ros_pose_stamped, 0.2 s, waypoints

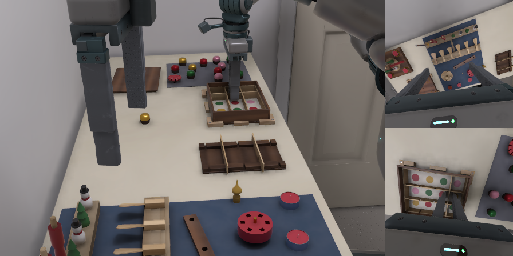R 475 -284 22, 0 0 -100, 18 -98 0, 20. L 583 431 303, 0 0 -100, 0 -100 0, 128. Base. Camera 438 910 563, 11 -87 -48, -99 -12 -3
right_pose: {position: {x: 0.4750, y: -0.2837, z: 0.0218}, orientation: {x: -0.996, y: -0.088, z: -0.001, w: 0.000}}
right_gripper: {position: 0.0197}
left_pose: {position: {x: 0.5828, y: 0.4314, z: 0.3029}, orientation: {x: 1.000, y: 0.000, z: -0.001, w: 0.000}}
left_gripper: {position: 0.1280}
base: {forward: 0.0000, left: 0.0000, turn_left: 0.000}

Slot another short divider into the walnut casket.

right_pose: {position: {x: 0.4754, y: -0.2818, z: 0.0500}, orientation: {x: -0.996, y: -0.088, z: -0.002, w: -0.001}}
left_pose: {position: {x: 0.5827, y: 0.4313, z: 0.3029}, orientation: {x: 1.000, y: 0.000, z: -0.001, w: 0.000}}
base: {forward: -0.0001, left: 0.0004, turn_left: 0.001}
